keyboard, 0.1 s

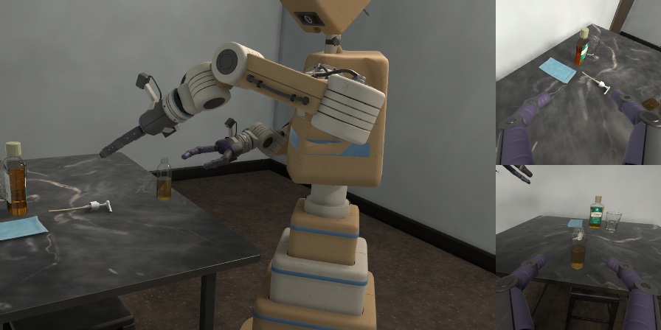R -117 365 1326, -75 20 -63, -64 -1 77, 87, tips 0 -55 146, 0 49 147. L -236 242 969, -74 57 36, 35 -14 93, 87, tips 0 55 146, 0 -49 147. Camera 460, 2 27 96, 100 -6 0

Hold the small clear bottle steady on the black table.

R> x15 thumb 0 2 0 index 0 -3 0 L> a16 f8 w13 q3 l1 x16 thumb 0 -2 0 index 0 3 0
